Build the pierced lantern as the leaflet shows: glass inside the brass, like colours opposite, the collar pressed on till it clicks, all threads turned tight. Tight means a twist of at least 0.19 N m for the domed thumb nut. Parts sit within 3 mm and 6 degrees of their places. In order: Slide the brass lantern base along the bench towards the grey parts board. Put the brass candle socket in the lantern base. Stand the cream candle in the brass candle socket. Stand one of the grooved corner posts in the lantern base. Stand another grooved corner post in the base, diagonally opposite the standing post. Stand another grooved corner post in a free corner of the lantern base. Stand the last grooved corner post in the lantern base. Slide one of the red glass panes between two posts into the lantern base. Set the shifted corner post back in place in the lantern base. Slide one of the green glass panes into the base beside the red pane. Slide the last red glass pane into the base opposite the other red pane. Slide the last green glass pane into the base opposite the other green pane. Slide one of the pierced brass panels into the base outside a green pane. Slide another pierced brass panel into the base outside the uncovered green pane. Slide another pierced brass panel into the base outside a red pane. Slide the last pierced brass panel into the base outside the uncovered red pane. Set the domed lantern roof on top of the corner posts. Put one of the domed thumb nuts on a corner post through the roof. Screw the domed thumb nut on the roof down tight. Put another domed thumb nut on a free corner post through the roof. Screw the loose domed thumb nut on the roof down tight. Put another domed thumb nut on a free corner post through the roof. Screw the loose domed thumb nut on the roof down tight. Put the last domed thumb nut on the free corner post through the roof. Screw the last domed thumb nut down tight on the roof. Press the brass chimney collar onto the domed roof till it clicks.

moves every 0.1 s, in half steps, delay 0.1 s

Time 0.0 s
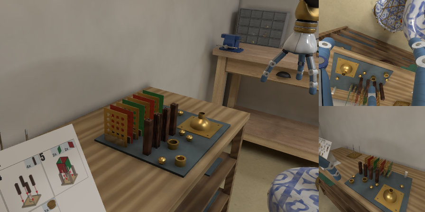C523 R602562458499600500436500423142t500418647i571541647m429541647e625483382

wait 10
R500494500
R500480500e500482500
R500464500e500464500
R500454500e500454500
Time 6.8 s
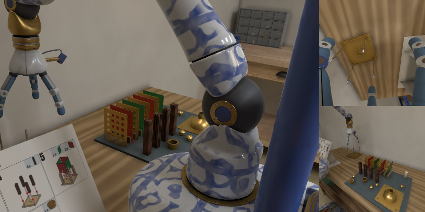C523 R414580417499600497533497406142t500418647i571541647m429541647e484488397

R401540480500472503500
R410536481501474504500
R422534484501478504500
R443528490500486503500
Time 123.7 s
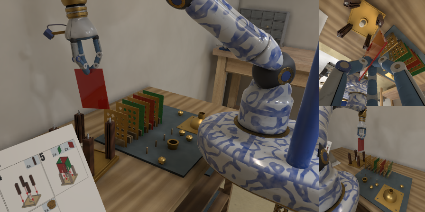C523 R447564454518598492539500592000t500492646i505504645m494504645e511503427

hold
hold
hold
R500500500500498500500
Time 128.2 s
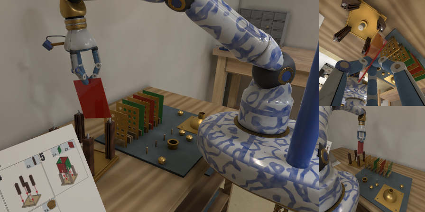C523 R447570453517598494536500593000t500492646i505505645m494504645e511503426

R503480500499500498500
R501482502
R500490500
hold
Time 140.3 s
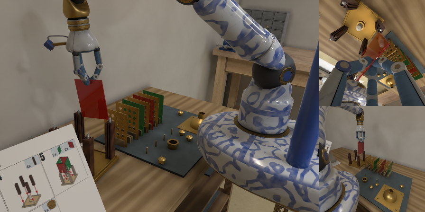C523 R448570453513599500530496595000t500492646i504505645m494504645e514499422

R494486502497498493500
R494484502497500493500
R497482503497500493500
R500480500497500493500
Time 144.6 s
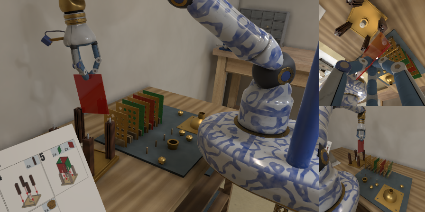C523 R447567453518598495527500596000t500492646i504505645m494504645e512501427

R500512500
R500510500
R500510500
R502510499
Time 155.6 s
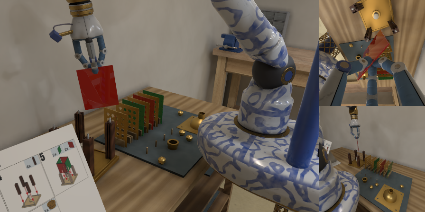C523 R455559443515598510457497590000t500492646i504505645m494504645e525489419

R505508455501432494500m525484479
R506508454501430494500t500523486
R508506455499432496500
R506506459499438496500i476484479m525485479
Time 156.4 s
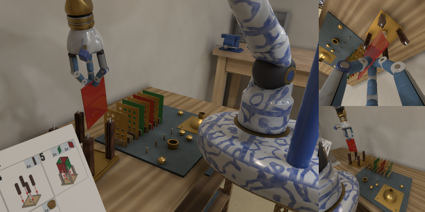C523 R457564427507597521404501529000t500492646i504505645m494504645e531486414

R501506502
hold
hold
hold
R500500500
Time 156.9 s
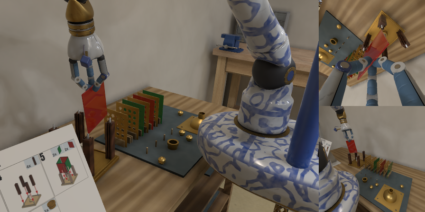C523 R457566427507598521404501529000t500492646i504505645m494504645e531486414

R501502502499502498500
R500502503499504498500
R500502503500504497500
hold
R500500500499502498500
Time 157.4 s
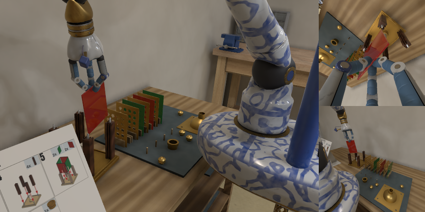C523 R457567428509598520405503531000t500492646i504505645m494504645e530487414

R500502503499502498500
R500506503499502498500
R500508500
R500508500
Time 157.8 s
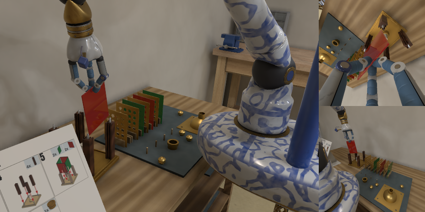C523 R457568428511598519405504532000t500492646i504505645m494504645e529487414

R501508502
R501508502
R500506500498500501500
R500504500494500502500
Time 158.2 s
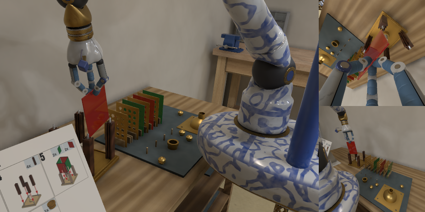C523 R457570428511598519405504532000t500492646i504505645m494504645e529488414

R501502502493500503500
R503502503493500503500
R504502505493500503500
R503502507493500503500
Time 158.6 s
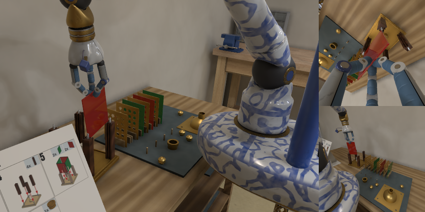C523 R457570428508599514405504532000t500492646i504505645m494504645e530486416

R505504509493500503500
R503504507493500503500
R503506507494500502500
R502508506494500502500
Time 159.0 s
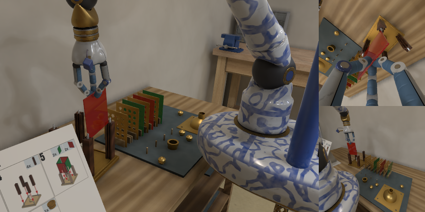C523 R457571430506599509405503532000t500492646i504505645m494504645e531484418

R502510506496500501500
R502508506496500501500
R503504503
hold
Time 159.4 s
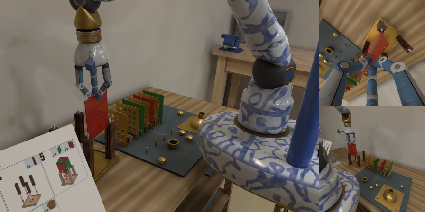C523 R458573431505600506405503532000t500492646i504505645m494504645e531484419

hold
hold
R502506506496500501500
R504516512493500503500
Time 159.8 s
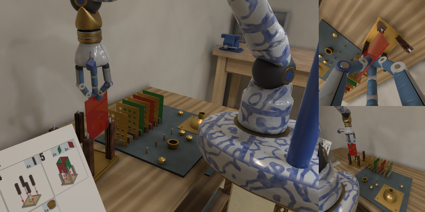C523 R458574431505600504405503532000t500492646i504505645m494504645e531484420

R504532512493498503500
R503548507494498502500
R503568503496500501500
R501582502
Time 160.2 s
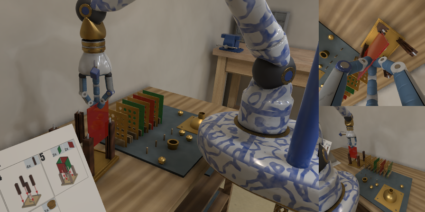C523 R459584433503600500405503531000t500492646i504505645m494504645e528485422

R502582499
R502574499
R500556500e478524489
R500536500
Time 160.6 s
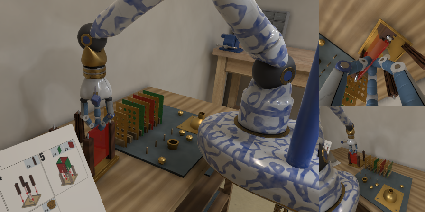C523 R459600433503600500405503531000t500492646i504505645m494504645e522491420

R500518500
hold
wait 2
R500500500
hold
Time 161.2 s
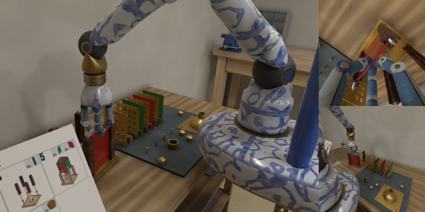C523 R459602433503600500405503531000t500492646i504505645m494504645e521492420

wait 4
Ri477484479m524485479
hold
Rt500516490i484488486m517489486
Rt500505498i497496497m503496497
Rt500499500i503500500m497500500
Rt500499500i504500500m496500500
Rt500499499i504500500m496500500
R500500500t500498499i504501500m497501500
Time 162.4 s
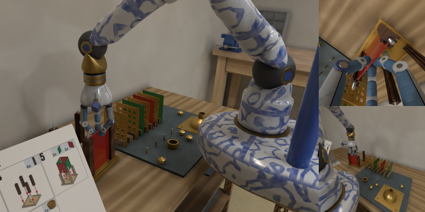C523 R459602433503600500405503531005t500489647i507506645m490505645e521492420

Rt500494500i507503501m494503501
Rt500487500i513506501m490506501
Rt500485500i515507501m486508501
Rm490506501
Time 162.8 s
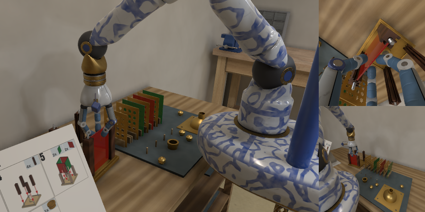C523 R459602433503600500405503531029t500477646i519512646m481511646e521492420

hold
hold
R500496500
R500484500i499500500
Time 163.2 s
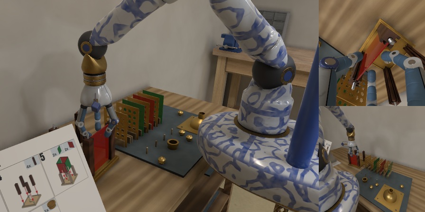C523 R459602433503600500405503531041t500472646i525514646m475514647e521492420

R501466502
R501446502
R498430504500498500500
R490422513500494500500
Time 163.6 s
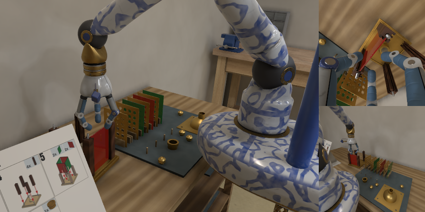C523 R459592433503600500405503531040t500472646i524514646m475514647e526488421

R479426528500488500500
R459456548500478500500
R446494564501470502500
R443522569500468503500
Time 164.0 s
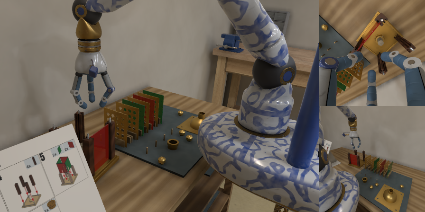C523 R451582442502600500401502516040t500472646i524514646m475514647e523489427

R447534565500470503500
R454536558500474503500
R462532549500478503500
R475526533500486503500e474530516
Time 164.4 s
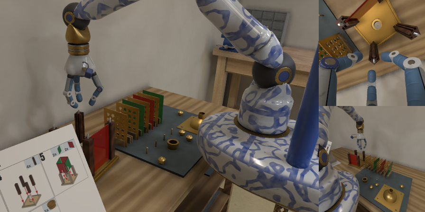C523 R442588453501600500400501498040t500472646i524514646m475514647e515496433

R485520520501492502500
R493512508
hold
hold
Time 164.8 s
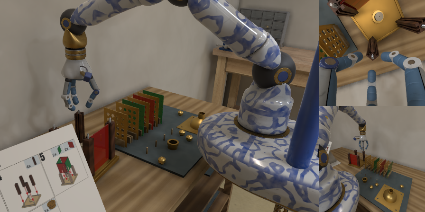C523 R439592457500600500400500493040t500472646i524514646m475514647e511500435

hold
R499514498498500501500
R499532498
R498548501
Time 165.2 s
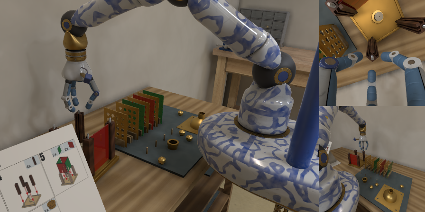C523 R438595457500600500400500493040t500472646i524514646m475514647e510502436

R498558501
R500564500
R502560499500498500500
R502546499
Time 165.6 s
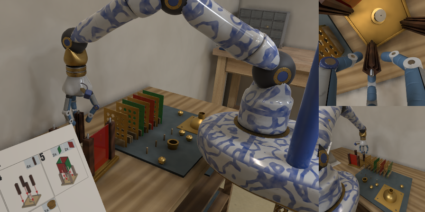C523 R438608457500600500400500492040t500472646i524514646m475514647e507507436

R500532500
R500516500
hold
hold
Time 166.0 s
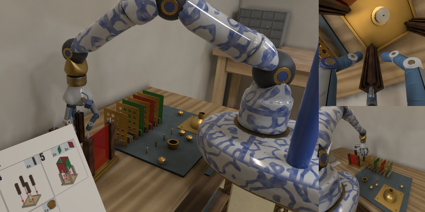C523 R438612457500600500400500492040t500472646i524514646m475514647e506509436

hold
Rt500504500i497498500m505498500
hold
Rt500504500i497498500m505497500
Rt500504500i497498500m504497500
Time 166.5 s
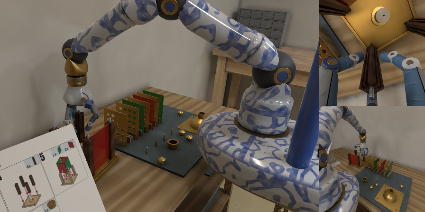C523 R438612457500600500400500492033t500476646i521513646m480512647e506509436

Rt500504500i497498500m504497500
Rt500504500i497498500m505497499
Rt500504500i496498500m500500499
Rt500504500i496498500
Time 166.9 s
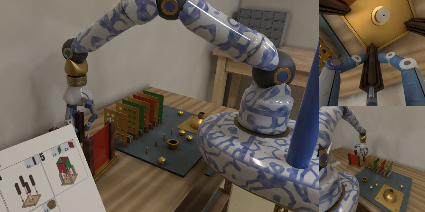C523 R438612457500600500400500492025t500480646i518511646m482511647e506509436

Rt500499500i496498500
Rt500501500i499499500m502499500
Rt500505498i495497497m508495497
Rt500510496i490494494m513493494
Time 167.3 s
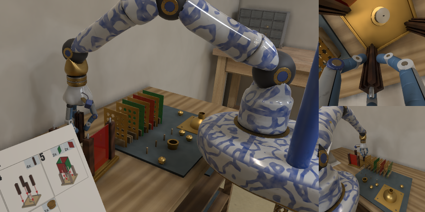C523 R438612457500600500400500492023t500481647i516509646m481511647e506509436

Rt500511495i487493493m514492493
hold
hold
Ri489494494m514491493
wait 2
R500500500500504500500
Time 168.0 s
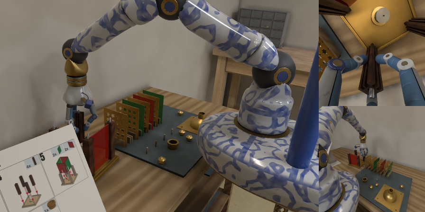C523 R438612457500600500400500492021t500483646i515508645m482511646e506509436

R500498500500508500500
R500498500500510500500
R500498500500510500500
R500500497500510500500
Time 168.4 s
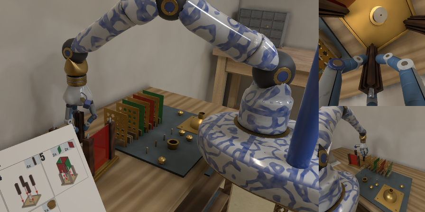C523 R438612457500600500400500499021t500483646i515508645m482511646e506509436

R500498497500510500500
R502498499500510500500i489495495
R499498498502510499500
R499500498502508499500
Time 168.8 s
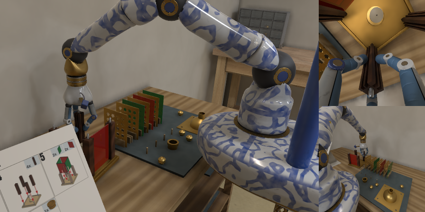C523 R438612457500600500400500505021t500483646i515508646m482511646e506509435

R500500497500508500500
R502498499
hold
hold
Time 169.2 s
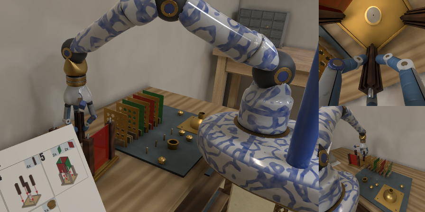C523 R438612456501600500400501510021t500483646i514509645m482510646e505510435

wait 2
R500500500
R500504500
R500508500
R500508500
R500508500
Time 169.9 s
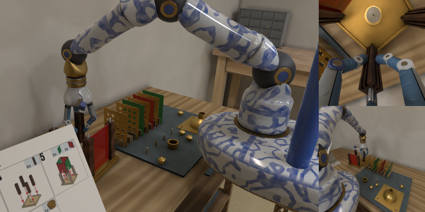C523 R438613456501600500400501510021t500483646i514509645m482510646e505510435

R500508500
R500508500
R500500500
hold
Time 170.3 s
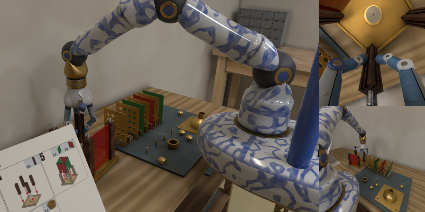C523 R438614456500600500400500510020t500483646i514508645m482511646e505511435

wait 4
Rt500509496i491496496m513491493
Rt500504498i496498498m506496497
Rt500499500i501500500m500500501
Rt500499500m499501500
Rt500499500i501501500m499501500
Rt500498500i502501500m498501499
Rt500496500i503502500m497502500
Rt500492500i507504500m494503500
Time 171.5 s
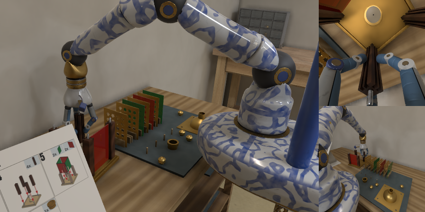C523 R438614456501600500400501510026t500479646i517510646m480512646e505511435

Rm496502500
Ri505503501
hold
hold
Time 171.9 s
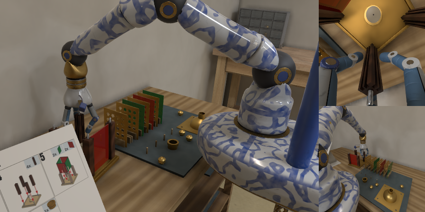C523 R438614457501600500400501510040t500472646i523514646m476515646e505511435

hold
R500488500
R500472500m500499500
R500454500
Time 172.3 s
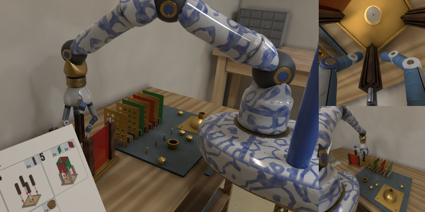C523 R438612456501600500400501510040t500472646i524514647m475515646e505510435

R500440500
R500436500
R503440500
R501458502
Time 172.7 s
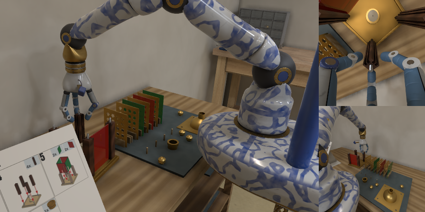C523 R438599456500600500400500510040t500472646i524514647m475514646e509503435

hold
hold
hold
R504482502500498500500i499499500m501500500
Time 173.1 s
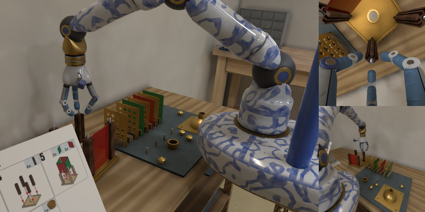C523 R438597457501600500400501510040t500472646i524514647m475514646e510503435

R509466508500494500500t500506500i494496500m506497500
R527464524500478500500t500511500i491495500m510495500
R548474544500462500500t500503499i496497498m504498498
R565488558500448500500t500500501i498499500m501500500
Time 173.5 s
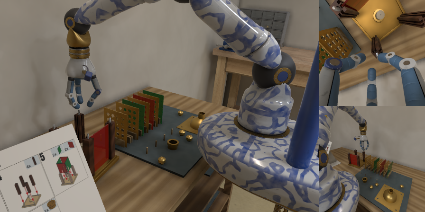C523 R444590462500600501400500494024t500480646i517510646m482510646e515496438

R576500565499440498500t500503500i498499500m503498500
R578506568499438498500t500504499i495498499m504497499e539462538
R579506570499438498500t500502500i499499500m500499500e539466538
R579504570499438498500i499500500m500500501e540470540
